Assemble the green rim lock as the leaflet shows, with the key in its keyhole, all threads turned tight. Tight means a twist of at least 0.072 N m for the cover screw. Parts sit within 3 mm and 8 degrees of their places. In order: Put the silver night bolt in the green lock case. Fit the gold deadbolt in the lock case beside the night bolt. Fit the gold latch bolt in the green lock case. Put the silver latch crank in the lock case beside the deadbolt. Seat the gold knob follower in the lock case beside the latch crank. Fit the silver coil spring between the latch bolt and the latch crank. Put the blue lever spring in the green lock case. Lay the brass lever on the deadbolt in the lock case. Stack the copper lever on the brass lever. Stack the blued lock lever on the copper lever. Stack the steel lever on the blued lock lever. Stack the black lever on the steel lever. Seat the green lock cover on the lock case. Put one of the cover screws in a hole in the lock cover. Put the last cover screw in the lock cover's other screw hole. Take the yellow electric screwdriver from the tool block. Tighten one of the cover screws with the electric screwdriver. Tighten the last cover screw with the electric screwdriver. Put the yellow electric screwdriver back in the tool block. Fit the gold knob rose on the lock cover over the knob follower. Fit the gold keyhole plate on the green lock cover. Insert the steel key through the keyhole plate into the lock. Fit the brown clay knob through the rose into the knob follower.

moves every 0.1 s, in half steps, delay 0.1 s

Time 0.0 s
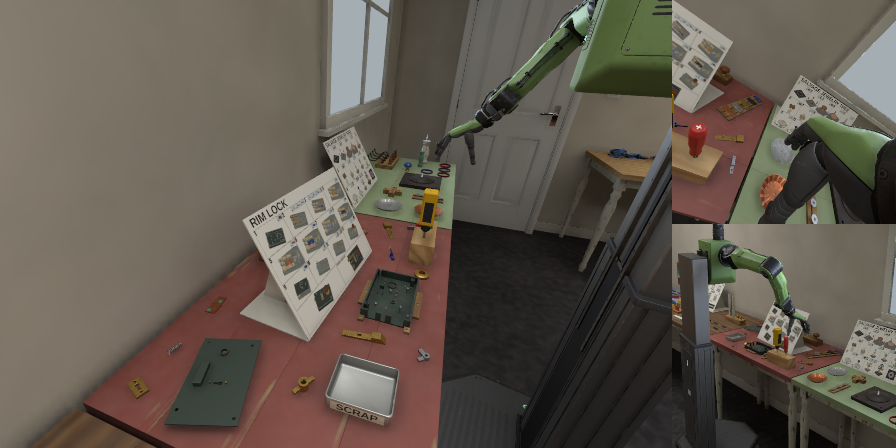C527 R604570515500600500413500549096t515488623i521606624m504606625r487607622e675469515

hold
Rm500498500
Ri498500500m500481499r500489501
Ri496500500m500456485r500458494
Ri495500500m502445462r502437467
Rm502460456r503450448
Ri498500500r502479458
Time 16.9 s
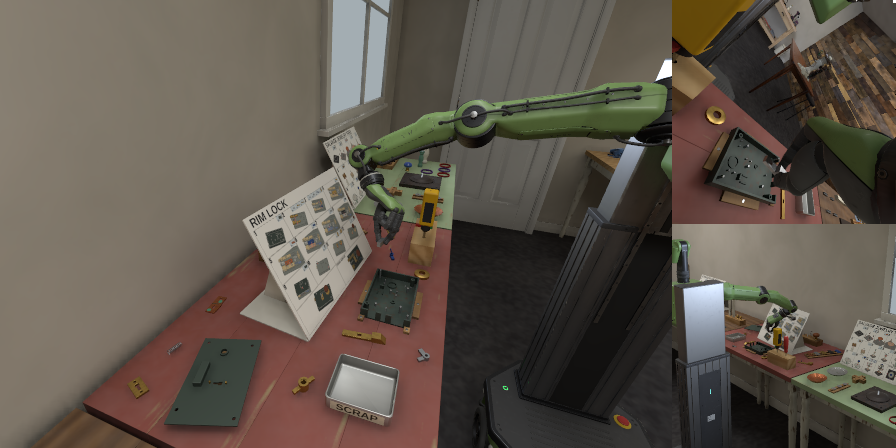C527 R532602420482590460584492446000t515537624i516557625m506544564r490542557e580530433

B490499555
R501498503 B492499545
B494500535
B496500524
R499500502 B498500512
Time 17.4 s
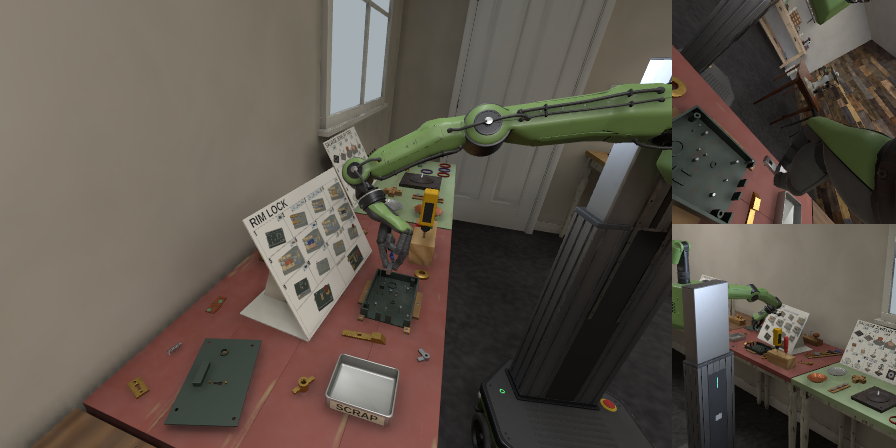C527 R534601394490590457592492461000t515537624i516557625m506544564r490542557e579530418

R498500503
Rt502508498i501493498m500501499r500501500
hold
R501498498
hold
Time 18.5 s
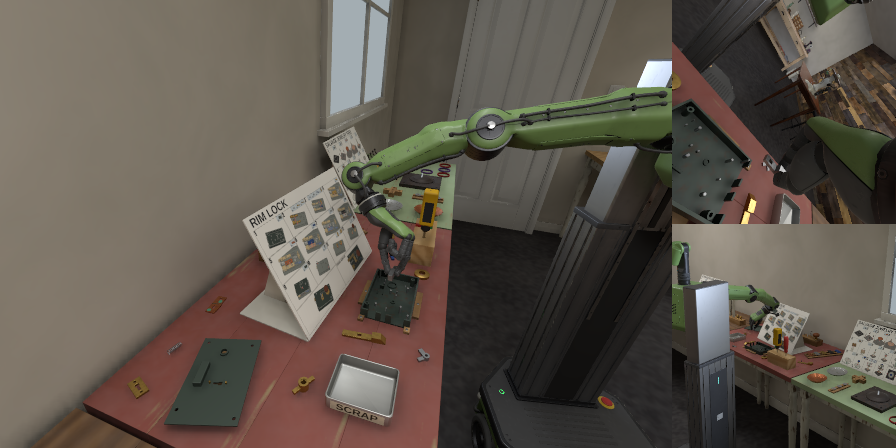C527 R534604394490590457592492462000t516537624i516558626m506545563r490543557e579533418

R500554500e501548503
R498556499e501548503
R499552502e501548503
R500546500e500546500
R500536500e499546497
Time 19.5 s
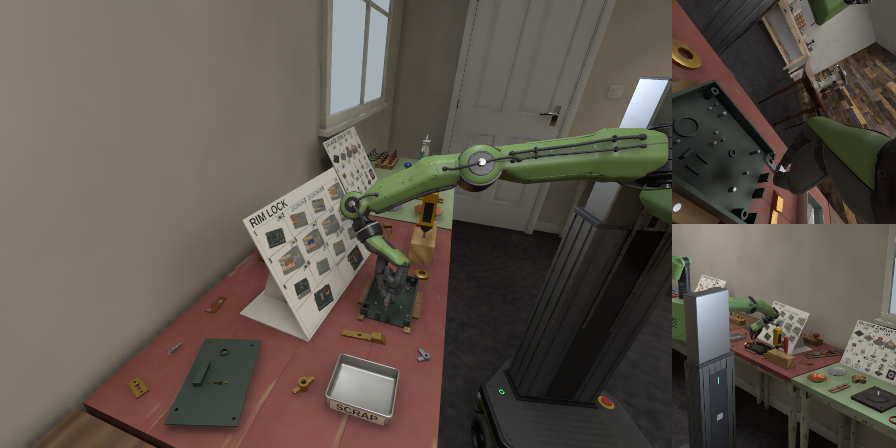C527 R534620394490590457592492462000t516537624i516558626m506545563r490543557e579550417

R500506500501498503500
R500510500501494505500
R500516500503490511500
R500522500502488513500
R500524500503492511500t500507497i501492497
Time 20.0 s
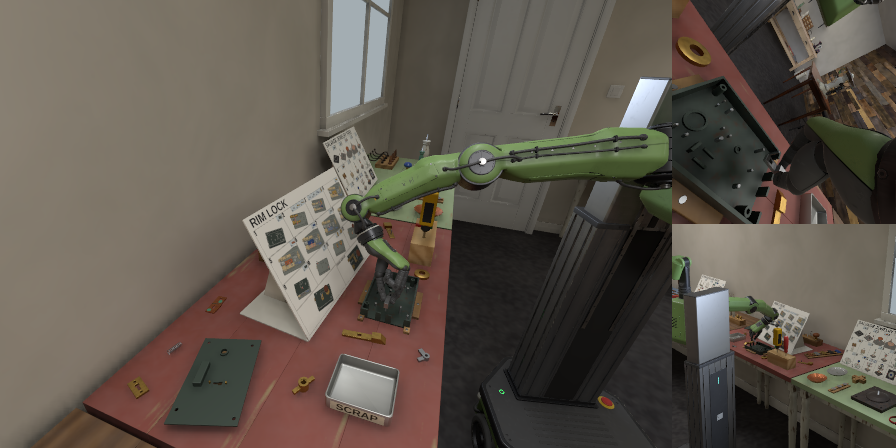C527 R533624394487589457595499468000t516537624i516558626m506545563r490543557e578549417

R500522500502496508500
R501516498
R503510499501500503500
hold
hold
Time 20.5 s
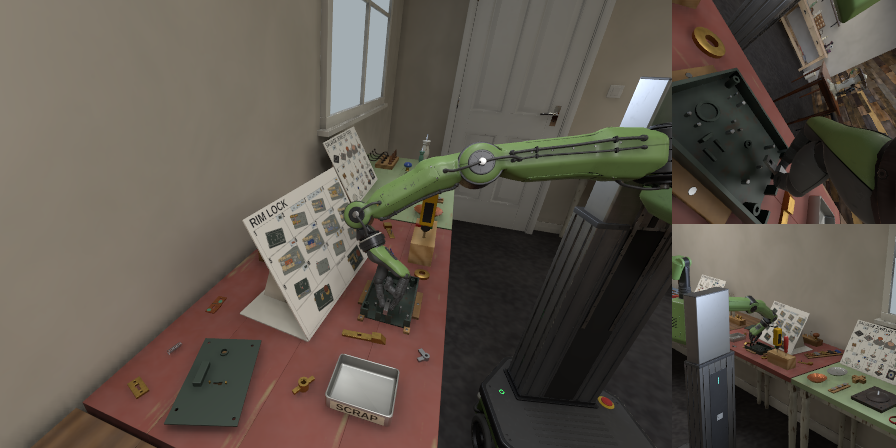C527 R533627394484589458595502469000t515536624i516557625m506545563r490543557e578548417

R500500500
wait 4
R499498497498502499500
R499498497498504499500
R500500496
R502502497
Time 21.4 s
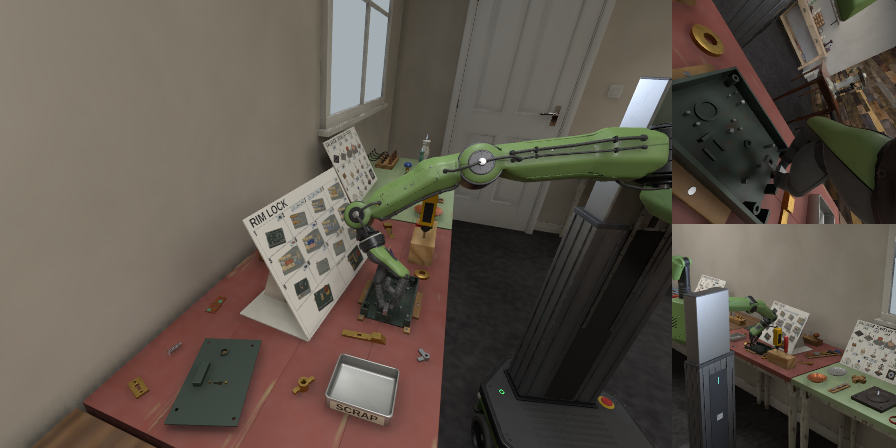C527 R533627394484589458595502467000t515536624i516557625m506545563r490543557e579549418

R499502497
R500502500
hold
R503502499
R503502499
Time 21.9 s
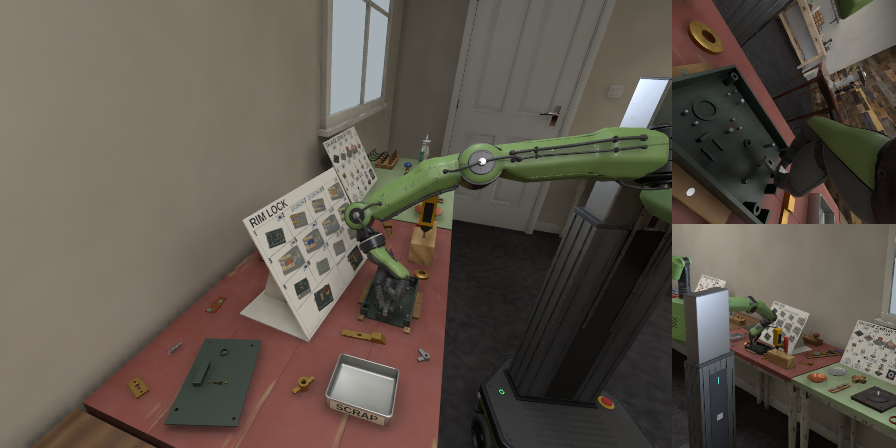C527 R533628393484589458594502467000t515536624i516557625m506545563r490543557e579549418

R503502499
R500502500
R500502500502500501500
R498502499
R498502499
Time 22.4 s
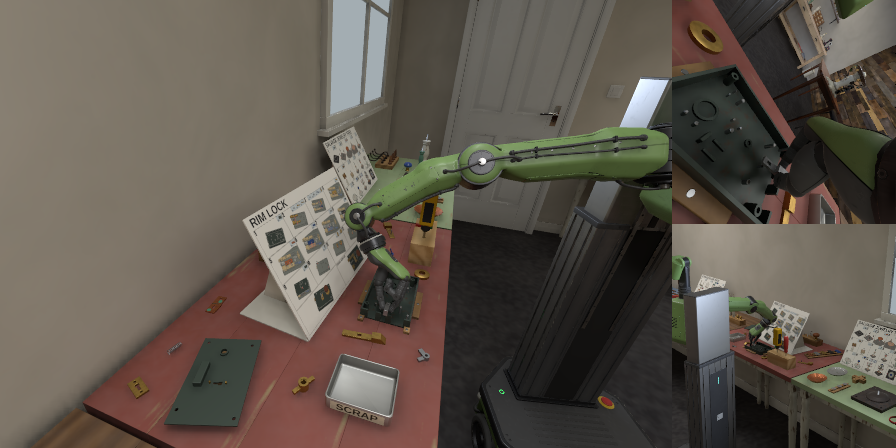C527 R534628393484589458594502467000t515536624i516557625m506545563r490543557e579549418

R500502500
hold
R500504500
R501504498499500502500
Rt501509498i501492498
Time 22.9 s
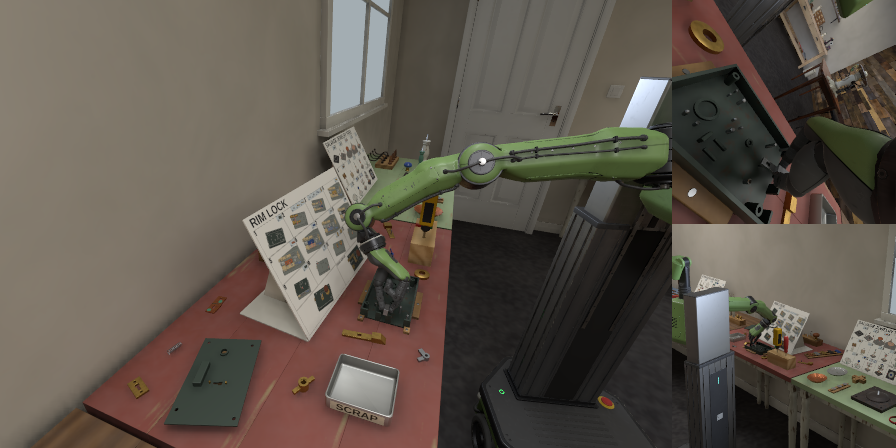C527 R533629393483589458595502467000t515536624i516557625m506545563r490543557e579549418

Rt502511497i502490497r500500499
Rt501509498i501492498
Rt502511497i502491497
Rt502513496i502489496
Rt502515495i502487495m500500499
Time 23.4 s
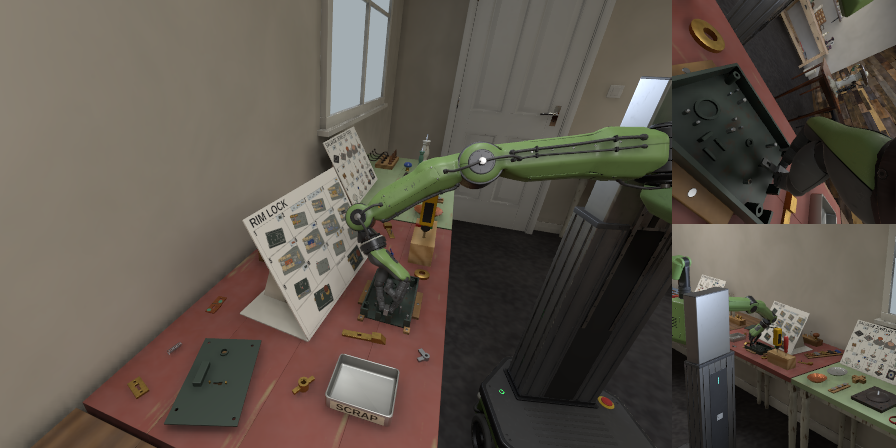C527 R533629393483589458594503467000t515537624i517556626m506545563r490543556e579549418

R500500500t502517494i502485494
R500496500501500498500t502518494i502484494
R500492500499500497500
R498488499499500497500t502512496i502489496
R500490500499500497500t502507498i502492498
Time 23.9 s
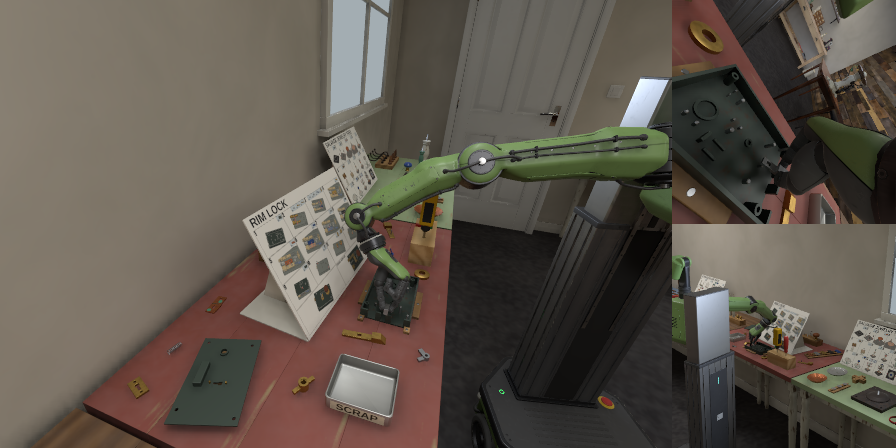C527 R533628393484589458594502467000t515538624i516557626m506545563r490543556e579549418

hold
Ri501492497m500500501
hold
R500498500
hold
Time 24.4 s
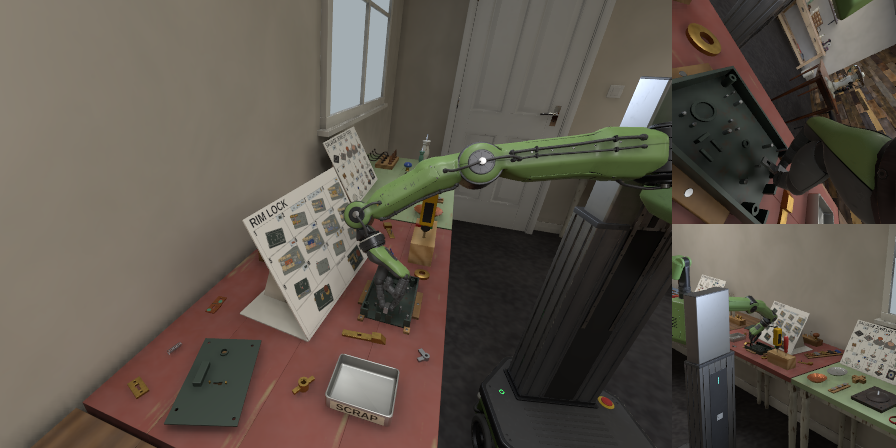C527 R533627393484589458594501467000t516537624i516557626m506545563r490543556e579548418

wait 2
R500496500
R500490500499500497500
R500484500500500496500
R500480500500500496500
R496478502502506492500
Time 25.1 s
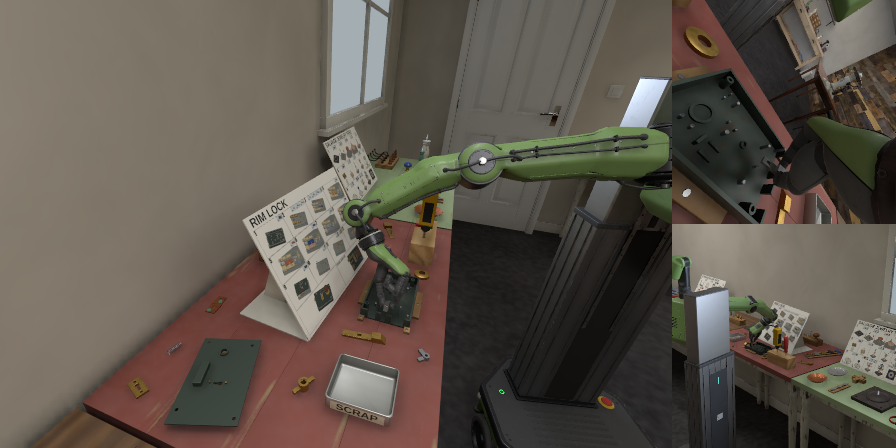C527 R533624393487590458594499467000t516537624i516557626m506545563r490543556e578548417

R494478506504514489500
R492486509508524486500
R491496511510532487500
R490504513510534487500
R490506513510534487500
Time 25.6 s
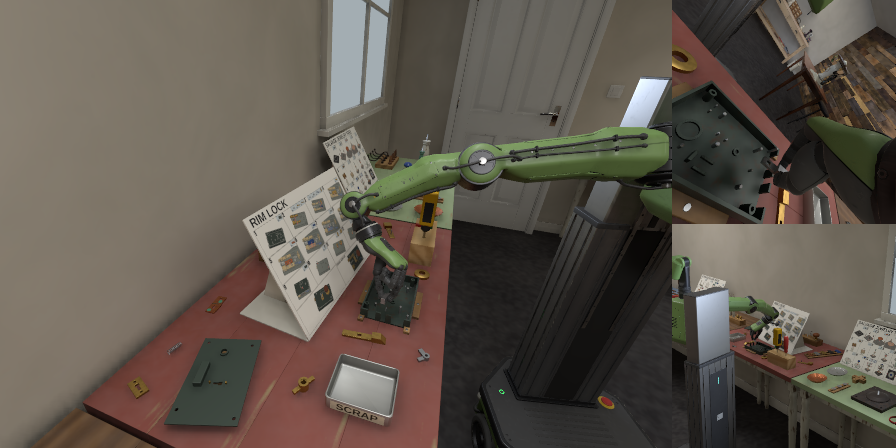C527 R531622396488594467585492447000t516537624i516557626m506545563r490543556e579550418

R490506513511536485500
R490506513512536486500
R490506513510534487500
R491506511509530489500
R493504508508524491500
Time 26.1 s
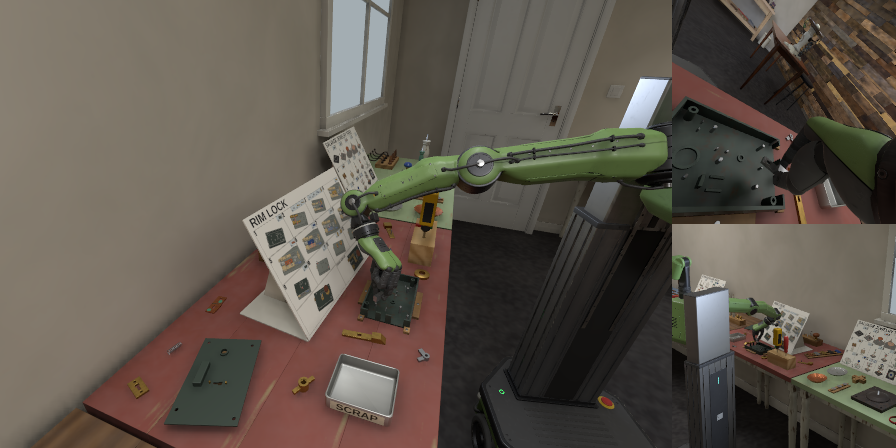C527 R529624399491597479564489424000t516537624i516557626m506545563r490543556e580552420

R494500506507516492500
R498500503502510497500
R499500502
R500500500500500500500
hold
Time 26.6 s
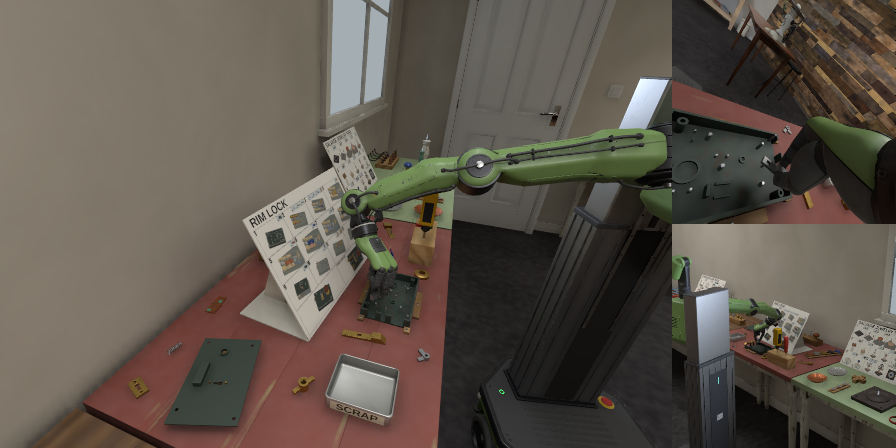C527 R528624400493598482557489419000t516537624i516557626m506545563r490543556e580552420

R500498500
R500488500e500492500
R500472500e500476500
R501456498e498460499
R503448499e500452500
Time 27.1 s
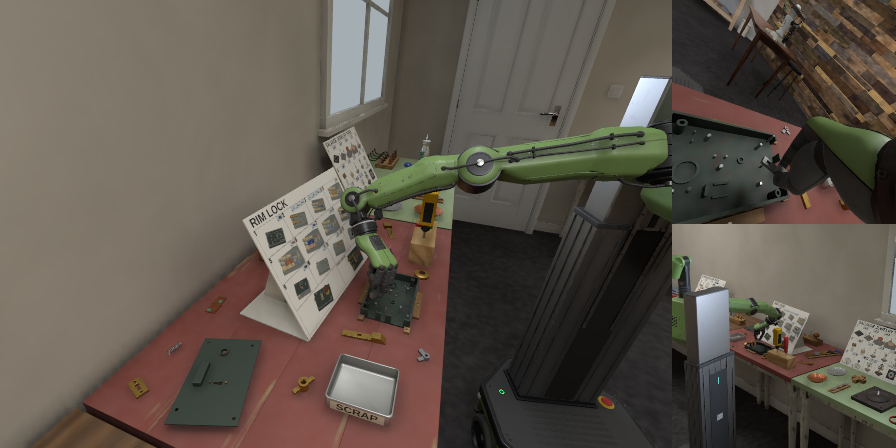C527 R528620400493598482557489419000t516537624i516557626m506545563r490543556e580548420

R503448499t500508497r500500501e500452500
R502458501e502454501
R502474501e501470503
R502490501
hold
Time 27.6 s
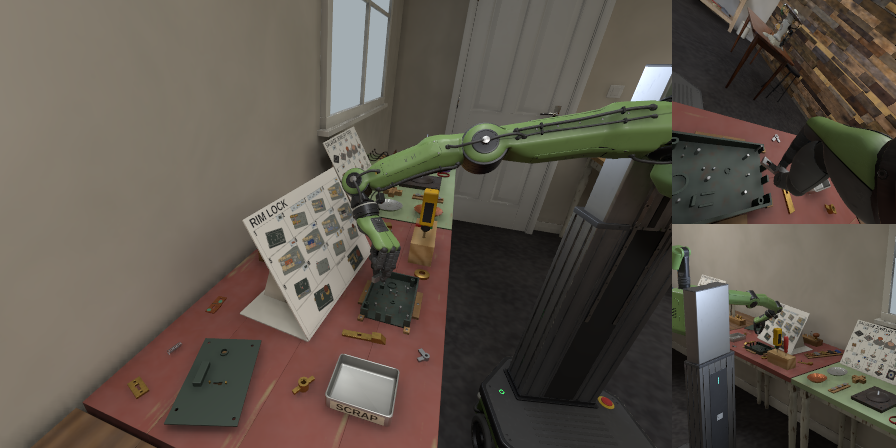C527 R528610400493598482557489419000t515537624i516557626m506545563r490543557e580539420

hold
hold
hold
B498500496
B494500483
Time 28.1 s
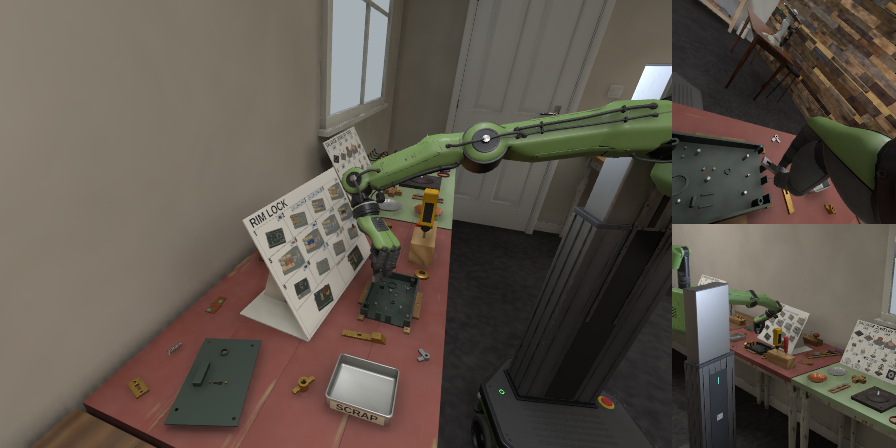C527 R528610401493598482557489419000t515537624i516557626m506545563r490543557e580539420

R501498503 B487500464
R500498507 B481501449
R501498510 B479501444
B482501450
B488500467
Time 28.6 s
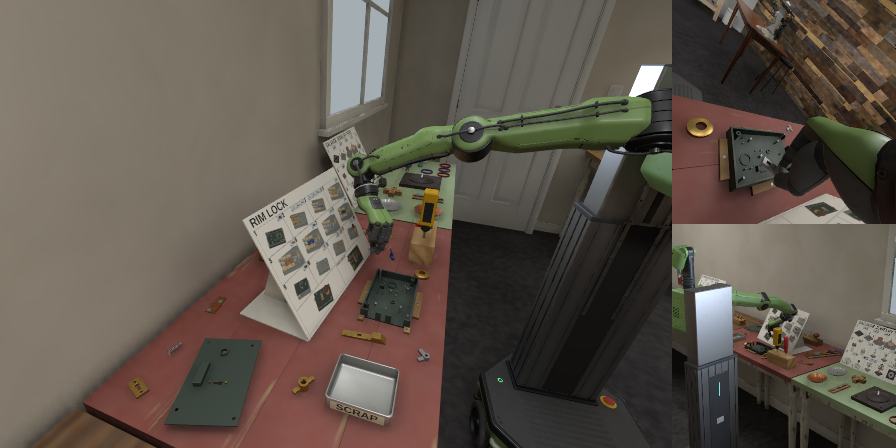C527 R530610439490598483544489411000t515537624i516557626m506545563r490543557e584539448

R501498491 B494500486
R499500490
hold
hold
hold
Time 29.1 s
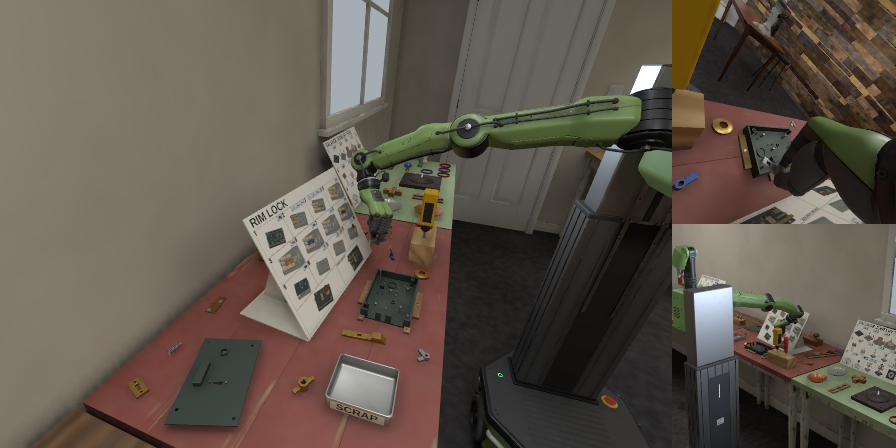C527 R531610443490598484541489410000t515537624i516557626m506545563r490543557e585539453

R500498500
hold
hold
hold
hold
R502502501
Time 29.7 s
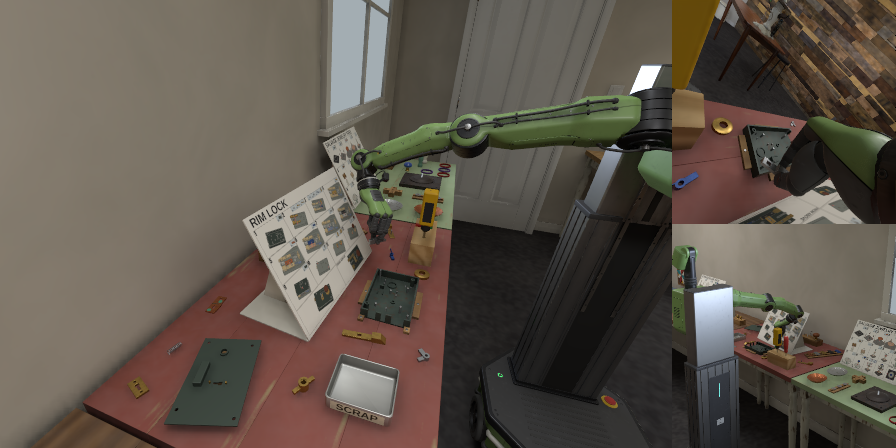C527 R531610443490598484541489410000t515537624i516557626m506545563r490543557e585539452

R503506502500502500500
R502510504501504498500
R502510504501506498500
R502510504
R502512504502504501500
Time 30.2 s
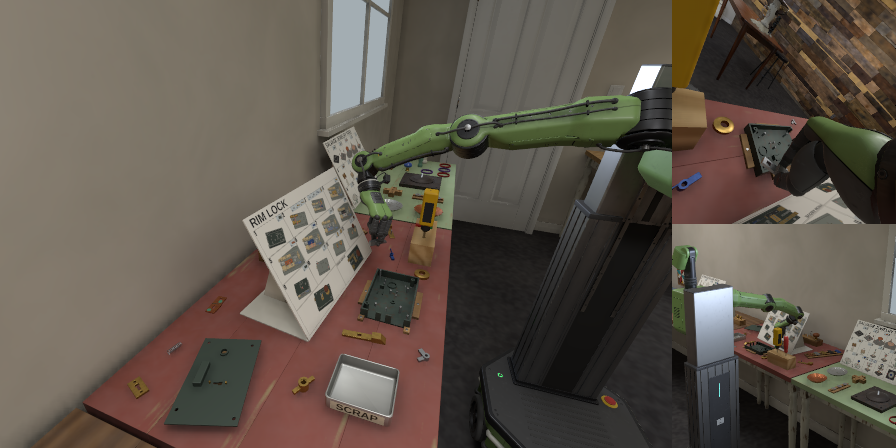C527 R531612444490598485539490408000t515537624i516557626m506545563r490543557e585540453

R502512504503504499500
R504510505501504498500
R502510504500504500500
R502510504500504500500
R502510504503504499500
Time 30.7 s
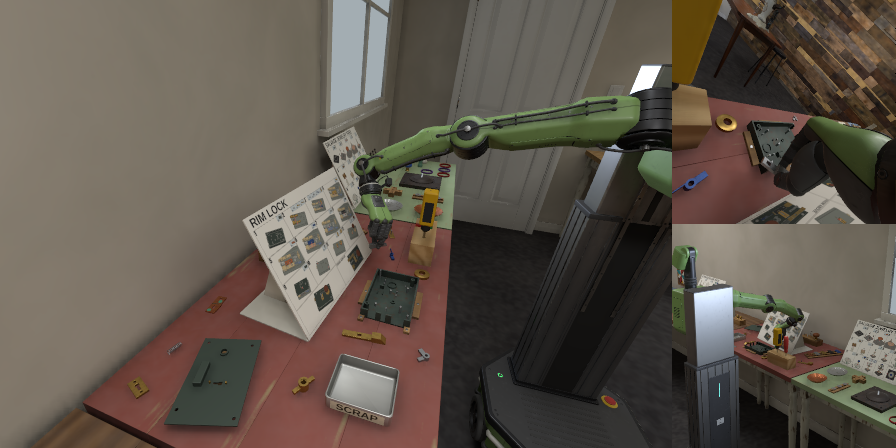C527 R532616445490599486535491407000t515537624i516557626m506545563r490543557e586540454

R504510505503504499500
R502510504501504498500
R502510504500504500500
R502510504500504500500
R504510505501504498500
